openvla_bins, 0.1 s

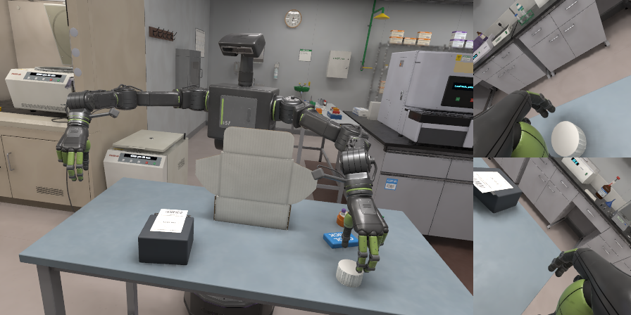R -476 43 908, -7 95 32, 17 33 -93, 68, tips 15 5 124, 24 89 125, 6 88 125, -10 40 66, -22 39 60. L 279 231 704, -8 95 31, -10 -32 94, 76, tips 15 -1 125, 24 -92 125, 6 -92 125, -10 -40 66, -21 -39 59. Base. Camera 1342, 7 -95 -31

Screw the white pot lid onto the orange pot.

128 128 128 128 128 128 183 128 128 128 128 128 128 128 128 128 128 128 128 128 128 128 128 131 129 128 128 128 196 128 126 128 128 130 128 128 128 128 128 128 128 128 128 128 128 128 128
